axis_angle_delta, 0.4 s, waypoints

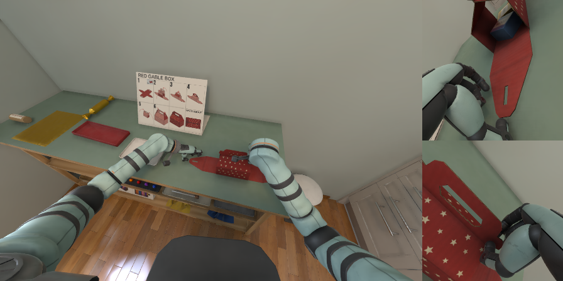R 462 -125 97, 0 0 -100, 99 -15 0, 0, tips 15 33 90, 16 45 91, 5 38 53. L 514 131 3, 7 -16 -99, -37 91 -17, 31, tips 12 -10 91, 13 -69 91, 5 -37 62. Base. Head 4 44. Camera 114 7 596, 67 6 -74, 8 -100 -1

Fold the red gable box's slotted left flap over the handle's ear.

right position: 0.0 0.0 -0.2; rotation: 0.42 0.90 0.12 0.2; thumb: 0.1 0.5 -0.2; index: 0.1 -0.6 -0.3; middle: 0.0 0.0 0.1
left position: -0.1 -0.9 -0.3; rotation: -0.48 0.88 -0.02 0.1; gripper: 3.1; thumb: 0.0 0.0 0.0; index: 0.0 0.0 0.0; middle: 0.0 0.0 0.0
base: 0.0 0.0 0.0
